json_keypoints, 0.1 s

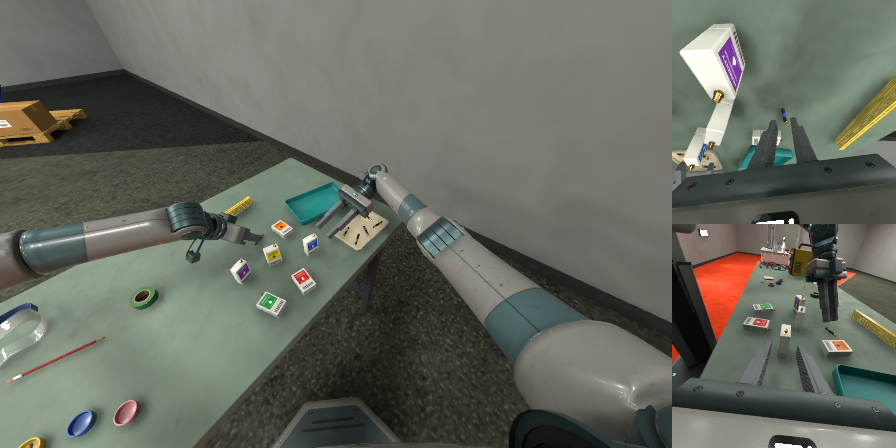R 646 -7 68, -53 75 -41, 82 57 0, 46. L 652 238 45, 52 -25 -82, 42 91 0, 25. Camera 138 -4 611, 70 -5 -71, -7 -100 0
{"right": {"points": [709.4, -96.7, 116.2, 619.3, -25.9, 67.7, 673.2, 11.9, 67.4]}, "left": {"points": [589.6, 267.0, 143.6, 661.3, 257.9, 45.2, 642.3, 217.2, 45.4]}}

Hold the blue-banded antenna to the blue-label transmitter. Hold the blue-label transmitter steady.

{"right": {"points": [709.5, -96.3, 114.9, 619.2, -26.0, 66.0, 673.1, 12.1, 65.7]}, "left": {"points": [589.4, 266.8, 143.7, 661.1, 257.7, 45.4, 642.1, 217.0, 45.5]}}
